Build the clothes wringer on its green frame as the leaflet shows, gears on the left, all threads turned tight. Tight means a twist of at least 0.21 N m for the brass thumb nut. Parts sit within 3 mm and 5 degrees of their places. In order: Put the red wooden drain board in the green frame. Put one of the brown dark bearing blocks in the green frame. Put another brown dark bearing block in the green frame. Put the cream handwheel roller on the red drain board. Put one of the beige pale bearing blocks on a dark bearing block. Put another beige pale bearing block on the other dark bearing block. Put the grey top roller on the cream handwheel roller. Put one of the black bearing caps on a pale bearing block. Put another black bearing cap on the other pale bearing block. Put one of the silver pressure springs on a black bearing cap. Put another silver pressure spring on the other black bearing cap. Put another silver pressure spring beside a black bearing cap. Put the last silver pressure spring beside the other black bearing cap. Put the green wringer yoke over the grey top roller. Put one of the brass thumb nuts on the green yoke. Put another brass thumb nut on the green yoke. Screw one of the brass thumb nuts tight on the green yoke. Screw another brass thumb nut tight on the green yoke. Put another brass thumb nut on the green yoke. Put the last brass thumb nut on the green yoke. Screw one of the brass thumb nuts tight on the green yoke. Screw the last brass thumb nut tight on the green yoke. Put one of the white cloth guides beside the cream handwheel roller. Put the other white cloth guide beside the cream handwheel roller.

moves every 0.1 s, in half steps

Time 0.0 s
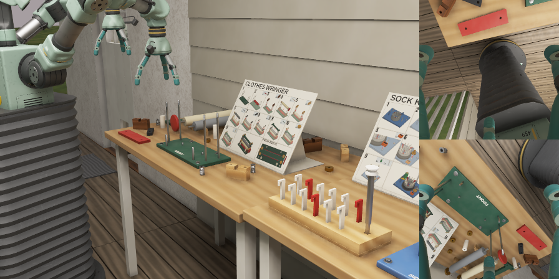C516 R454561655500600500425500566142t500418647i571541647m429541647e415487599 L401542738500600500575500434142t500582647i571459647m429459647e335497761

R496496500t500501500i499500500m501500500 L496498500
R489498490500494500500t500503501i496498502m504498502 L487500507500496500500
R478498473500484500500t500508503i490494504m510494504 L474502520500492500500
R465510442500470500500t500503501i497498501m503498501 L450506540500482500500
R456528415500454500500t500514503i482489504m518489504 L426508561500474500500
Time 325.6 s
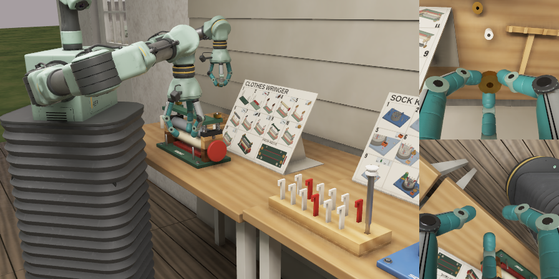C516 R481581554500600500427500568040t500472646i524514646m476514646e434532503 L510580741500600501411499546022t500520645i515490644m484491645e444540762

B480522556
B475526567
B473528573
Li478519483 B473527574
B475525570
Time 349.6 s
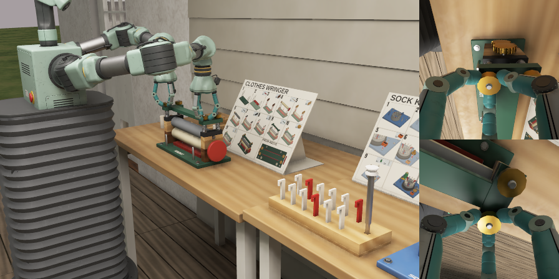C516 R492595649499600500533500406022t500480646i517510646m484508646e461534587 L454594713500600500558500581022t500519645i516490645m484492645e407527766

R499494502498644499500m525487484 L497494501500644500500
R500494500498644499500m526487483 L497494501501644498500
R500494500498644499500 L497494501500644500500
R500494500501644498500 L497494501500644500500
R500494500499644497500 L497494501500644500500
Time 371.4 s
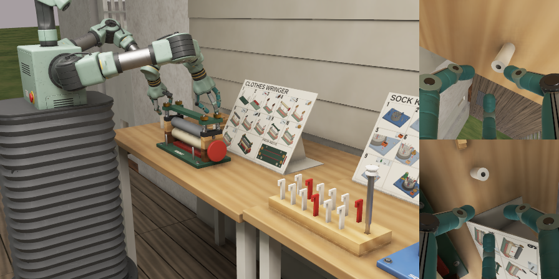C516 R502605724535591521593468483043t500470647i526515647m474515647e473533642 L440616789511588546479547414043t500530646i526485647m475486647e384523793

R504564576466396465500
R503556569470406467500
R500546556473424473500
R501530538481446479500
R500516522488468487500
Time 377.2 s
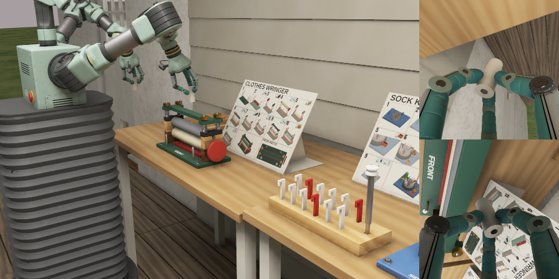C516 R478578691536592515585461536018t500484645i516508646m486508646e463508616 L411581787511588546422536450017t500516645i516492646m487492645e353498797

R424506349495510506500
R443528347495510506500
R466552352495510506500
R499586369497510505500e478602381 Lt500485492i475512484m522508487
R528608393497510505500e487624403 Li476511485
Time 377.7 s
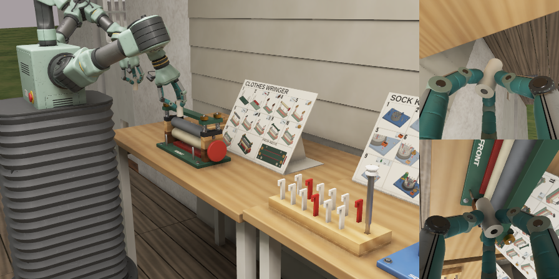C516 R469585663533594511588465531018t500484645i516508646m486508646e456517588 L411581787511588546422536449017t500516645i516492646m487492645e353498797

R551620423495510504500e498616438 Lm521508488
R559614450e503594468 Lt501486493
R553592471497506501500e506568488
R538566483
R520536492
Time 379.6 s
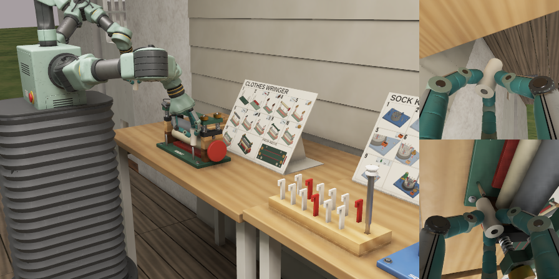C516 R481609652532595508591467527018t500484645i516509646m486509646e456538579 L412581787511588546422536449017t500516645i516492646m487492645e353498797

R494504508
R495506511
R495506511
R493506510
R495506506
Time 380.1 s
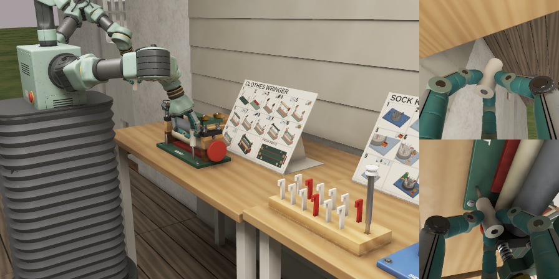C516 R481611654532594508591467527018t500484645i516509646m486509646e458538581 L412581787511588546422536449017t500516645i515491646m486492645e353498797

R496506503
R498508499
R498510499
R498510499t501512494i480492489m518493490 Lt501487494i475512484m522507488
R497506501
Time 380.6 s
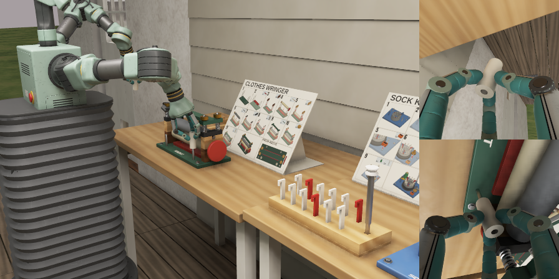C516 R481613654532595508591467527018t500484645i516509646m486509646e458539582 L412581787511588546422536449017t500516645i515491646m486492645e353498797

R497502501
hold
Lt501488494i476511485m521507489
Rt501511495 Lt501488494m520506489
Lt501489495i477510486m520506490
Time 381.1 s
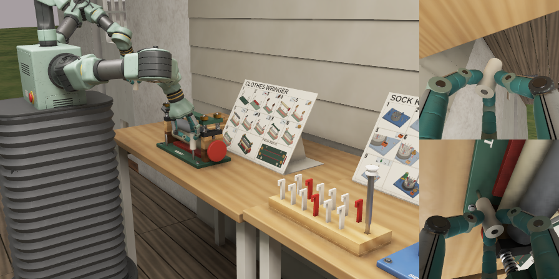C516 R481614654532595508591467527018t500484645i516509646m486509646e458539582 L412581787511588546422536449017t500516645i515491646m486492646e353498797

R496506498502500496500 Lt501489495i478510486m519506490
R496524498505500489500t501511495i481492490m517493491 Lt501489495
R495540497508500484500 Lt501490495i478510487m519505490
R494546499509498482500t501510494m516494491
R496540500507498486500t501510495
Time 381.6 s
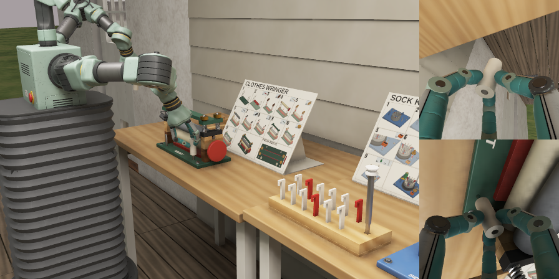C516 R480619654538592511588460526018t500484645i516509646m486509646e458543581 L411581787511588546422536449017t500516645i515491646m486492646e353498797

R497532501
R497524501t501505498i490495496m509496496
Rt500501500i499499500m501499500
Rt500498500i501500500m499500500
R498498499501500498500t500497500i502501499m498501500
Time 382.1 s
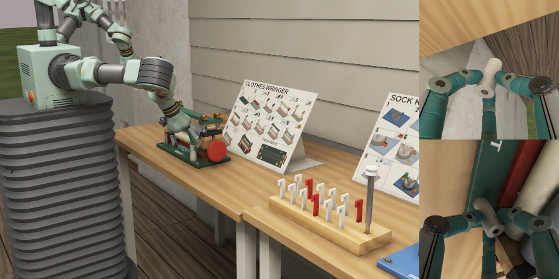C516 R480625654541590513587457526022t500482645i518510647m484509647e458546581 L412581787511588546422536449017t500516645i515491646m486492646e353498797

Rt500496500i502502499m497502499
Rt500494500i504503499m495504499
Rt500494501i504503500m495503500
Ri503501501
hold
hold
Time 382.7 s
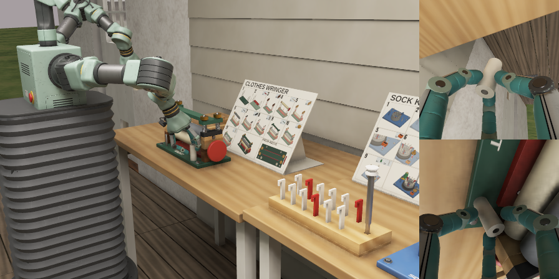C516 R480625654542590513586456526034t500475646i522513647m478512646e458546581 L412581787511588546422536449017t500516645i515491646m486492646e353498797

R491482500t500499500 L504502479498500499500
R484466496500502500500 L511504456
R475438492501510507500 L524510418496498498500
R470418485503520515500 L534514389495498497500
R475394474505540530500 L541520362491496495500
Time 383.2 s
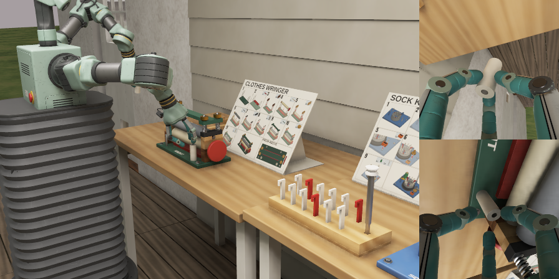C516 R477615652538592511590460519035t500474646i522513647m478512646e456543578 L416583773512589544422536448017t500516645i515491646m486492646e362497792

R481378463506556541500 L544526347490496493500
R491368451505568547500 L541530341490494493500
R498370443502568548500 L539532340488496492500
R501380440499562542500 L535532338488494494500t501490495i478509487
R501396445497552537500 L533534339486496493500t501490495
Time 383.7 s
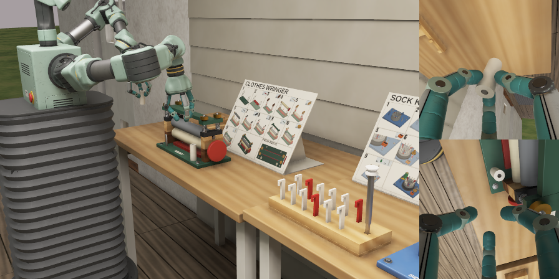C516 R475592642513599504597488480035t500474646i522513647m478512646e450537572 L424589743514591539426536443017t500516645i515491646m486492646e387501775

R500418455495540527500 L533538339486494493500t501490495
R498442468494530520500 L536540341486496493500t501490495
R497466483 L549546347486494493500t501490495
R496482494497508505500 L564552362484494492500t501490495
L583562399484492492500t501490495
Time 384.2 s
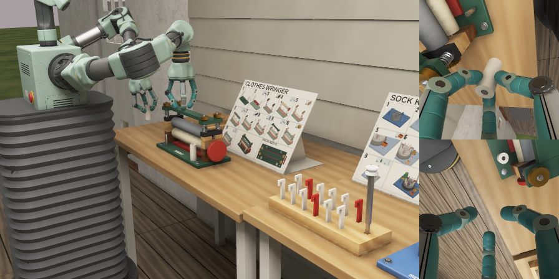C516 R475581635500600500592500460035t500474646i522513647m478512646e449534572 L435600708517594530431533436017t500516645i515491646m486492646e406511752

R497496501 L594562438484494492500t501490495
L588554478486494493500t501490495
L567540501489496495500t501490495
L539522511t501490495
L516508508497500496500t501490495
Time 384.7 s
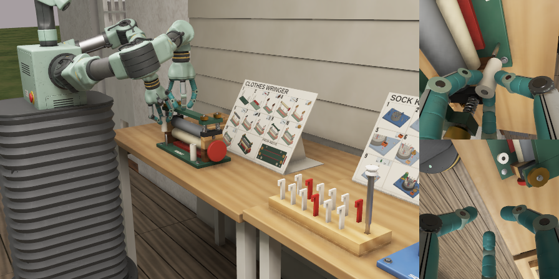C516 R475581636500600500592500460035t500474646i522513647m478512646e449534572 L451609703519596523434530431017t500516645i515491646m486492646e412523747

Lt501490495
Lt501490495
Lt501490495m519504490
Lt501490495
L497498501t501490495
L499502497t501490495
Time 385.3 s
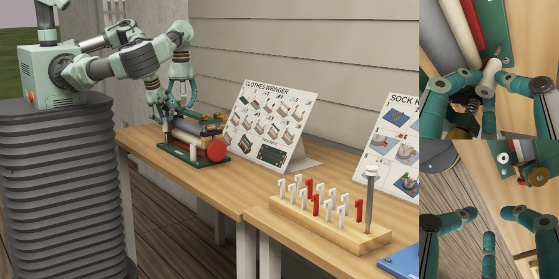C516 R475581635500600500592500460035t500474646i522513647m478512646e449534572 L451609703520595523434530431018t500516645i515491646m486492646e412524748

L501504494502500501500t501490495i478510487
L503508490t501490495
L501506489t501490495m520505490
L500506491503500499500t501490495
L499504497t501490495
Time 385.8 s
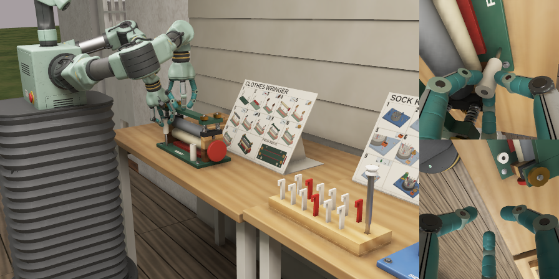C516 R475581635500600500592500460035t500474646i522513647m478512646e449534572 L452611701519595524434531431018t500516645i515491646m486492646e413525745

L497508501t501490495
L497510501t501490495
L496512500t501490495
L497510501t501490495
L497506501t501491495
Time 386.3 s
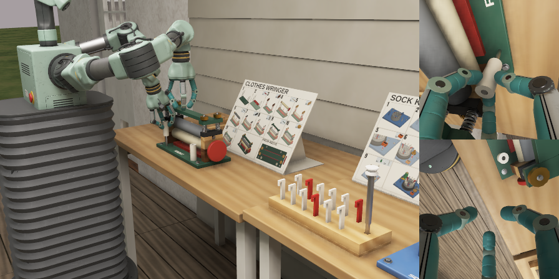C516 R475581635500600500592500460035t500474646i522513647m478512646e449534572 L452614701519595525434531431018t500516645i515491646m486492646e414526744

Lt501491495
Lt501490496
Lt501489495i476512484m521505489
Lt501488495i475512484
Lt501489495i477511486
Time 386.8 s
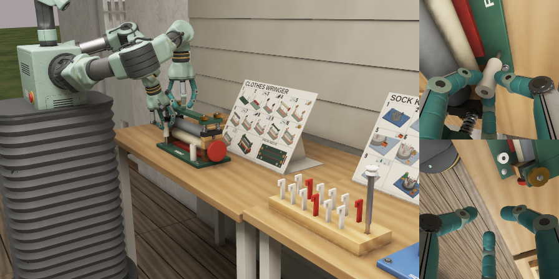C516 R475581635500600500592500460035t500474646i522513647m478512646e449534572 L452614701520595524434531431017t500516645i515491646m486492646e414527744

L496510498503502495500t501490495i478510486
L495528497509502487500t501491495i478510487m519504490
L495542497512502481500t501491496i479510488m519504491
L494546499514500480500t501491496e513532471
L496540500509500487500t501490495i477510486m520505489e511532479
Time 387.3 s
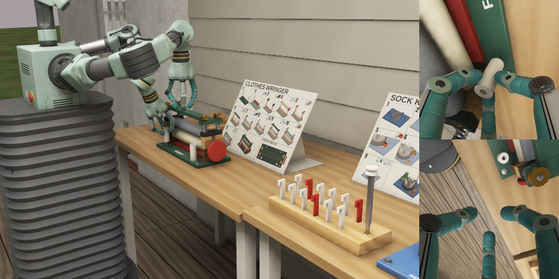C516 R475581635500600500592500460035t500474646i522513647m478512646e449534572 L452620700527592529436540434018t500516645i516491646m486491646e415529740

L497534501t501492496i480509489m516506492
L499520502t501497499i491504496m507502497
Lt500501500i501500500m499500500
Lt500502500i501499500m499499500
L497498501t500503500i502499500m498498500
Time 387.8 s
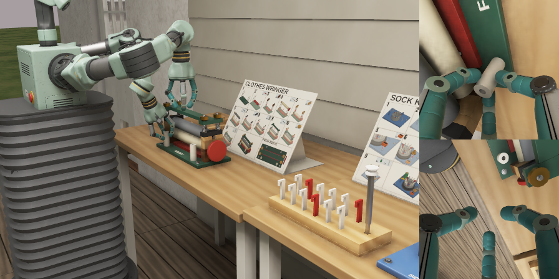C516 R475581635500600500592500460035t500474646i522513647m478512646e449534572 L452625701530590531438543435022t500518645i518490647m484491646e416533739

Lt500504500i503498499m497498499
Lt500507501i505497500m494496500
Li504498500
Lm496498501
hold
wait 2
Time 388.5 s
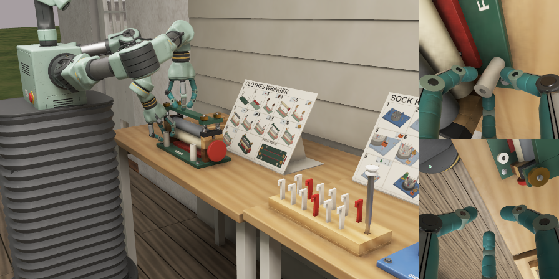C516 R475581635500600500592500460035t500474646i522513647m478512646e449534572 L451625701530590531438543435035t500525646i522487647m478487647e416533739

L492478494
L481456488
L462424483493492501500
L440402490486482502500
L419390517478472504500
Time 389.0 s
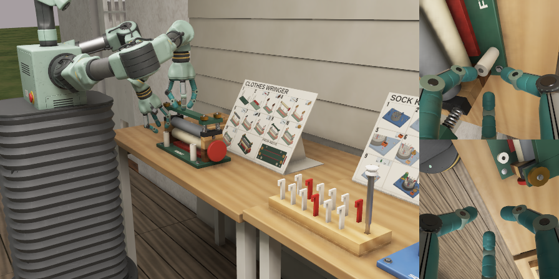C516 R475581635500600500592500460035t500474646i522513647m478512646e449534572 L445613698528592529441540429035t500525646i522487647m478487647e415526740

L405390550475466505500
L402404591476466508500
L406420618478468509500
L414434638479470510500e402480670
L421440646481470511500
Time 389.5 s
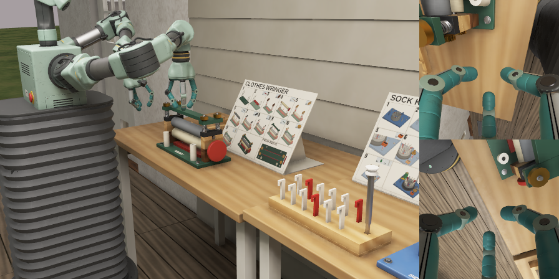C516 R475581636500600500592500460035t500474646i522513647m478512646e449534572 L426595718518597518458524413035t500525646i522487647m478487647e401514768

L430442651481470511500
L435444653481468511500
L440448656481466511500
L442454657482464513500
L445462652482466513500
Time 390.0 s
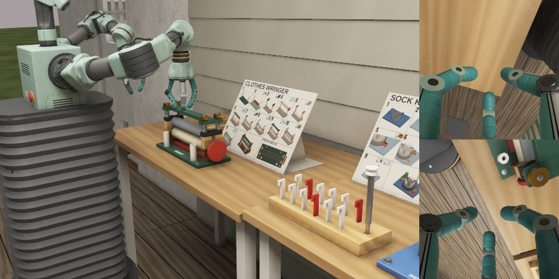C516 R475581635500600500592500460035t500474646i522513647m478512646e449534571 L415585747509599508476510403035t500525646i522487647m478487647e370514799

L451470639484468514500
L461480611487476512500
L472486580492482507500
L484492545497490505500
hold
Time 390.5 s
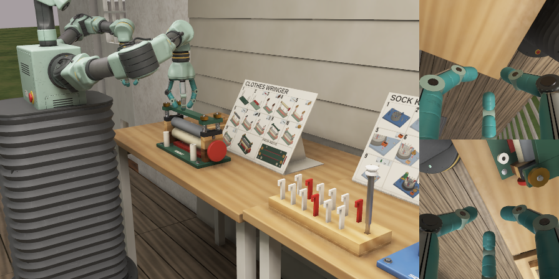C516 R475581636500600500592500460035t500474646i522513647m478512646e449534571 L407581770500600499493499400035t500525646i522487647m478487647e349517809

hold
hold
hold
L497498501
hold
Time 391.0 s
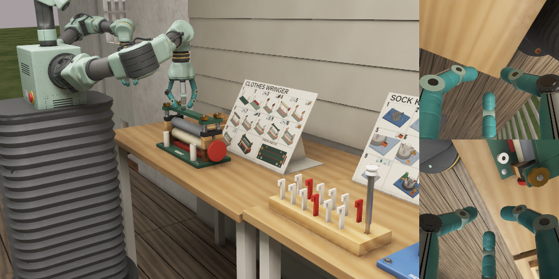C516 R475581635500600500592500460035t500474646i522513647m478512646e449534571 L407581770500600500494500400035t500525646i522487647m478487647e349517809

hold
hold
hold
hold
hold
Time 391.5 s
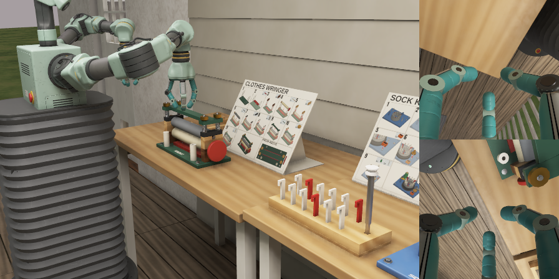C516 R475581635500600500592500460035t500474646i522513647m478512646e449534571 L407581770500600500494500400035t500525646i522487647m478487647e349517809

done
